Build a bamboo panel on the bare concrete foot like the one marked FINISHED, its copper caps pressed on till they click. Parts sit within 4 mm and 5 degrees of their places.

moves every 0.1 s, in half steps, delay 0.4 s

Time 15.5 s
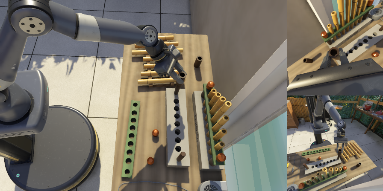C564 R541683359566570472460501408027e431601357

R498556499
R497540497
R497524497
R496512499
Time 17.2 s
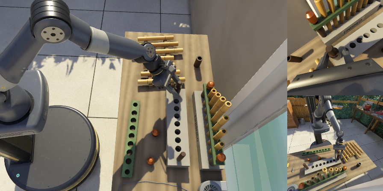C564 R541705359566570472461501408044e440611359

R450442527500498500500
R452442538500494500503
R476456561500486500500
R504476582500480500500
R532500588500476500500
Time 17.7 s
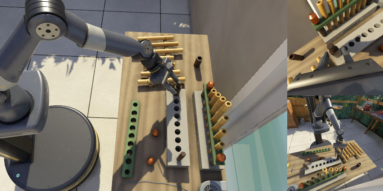C564 R537701361566570472461501408044e436606359

R550514584500476500505
R561526577500480500500
R566532571500482500500
R569536567500484500500
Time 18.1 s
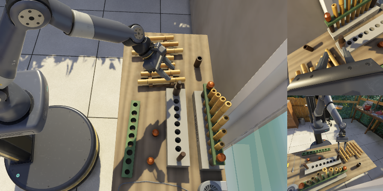C564 R532692374568570479470500405047e429601363

R568534559501486498500
R561532550503488499500
R550528539503490499500
R535520526500492500500
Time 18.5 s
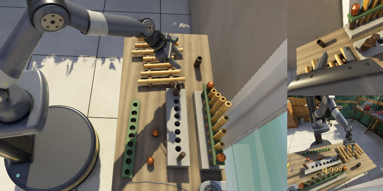C564 R545697391570570489485500401052e438612369

R522512516
R511502506501498498500
hold
R499498497
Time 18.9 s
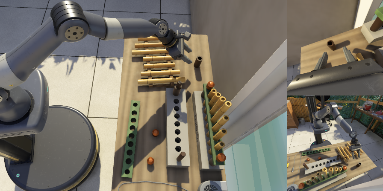C564 R558704402571570495493500400052e447628374

hold
hold
R518516498500500500497
R537536496500500500494
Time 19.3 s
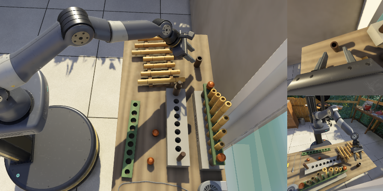C564 R562706405571570497495500400052e448633375

R543544494
R536534496501500498497
R524520498
R513514498
R505504498
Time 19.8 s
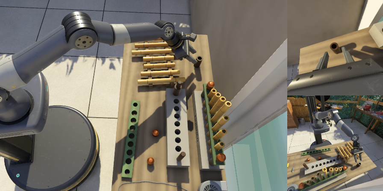C564 R566710405571570497495500400046e451640375

hold
hold
R498498499500500500460
R498498499500500500460
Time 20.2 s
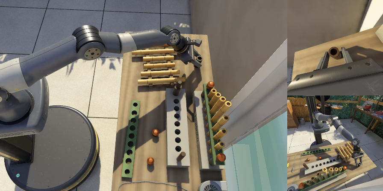C564 R572716404571570497495500400043e454653375

R498498499500500500460
R499498497500500500467
hold
hold
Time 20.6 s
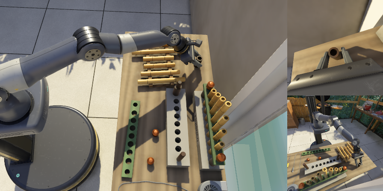C564 R572716404571570497495500400037e455653375

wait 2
R495470490
R492442480500504500500
R488426457500508500500
R481434434500512500500
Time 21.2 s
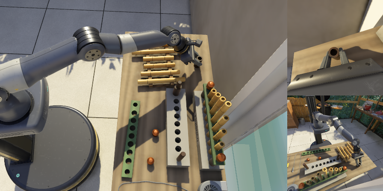C564 R572716404571570497495500400028e455654375

R477436415502514501500
R475440410500516500500
R474446408500518500500
R473448405500518500500
